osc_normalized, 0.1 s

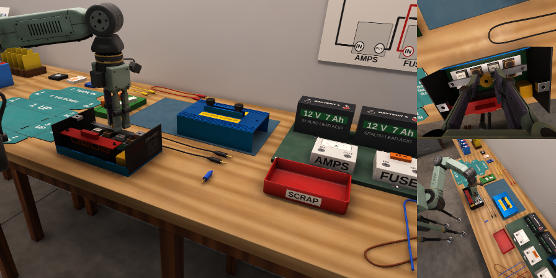R 571 -5 878, 0 0 -100, -25 -97 0, 32. Base. Camera 9 -541 1209, 80 39 -45, 45 -89 3

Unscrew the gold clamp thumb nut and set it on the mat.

[0.003, -0.001, -0.002, -0.002, 0.002, -0.350, 0.47, 0.000, 0.000, 0.000]
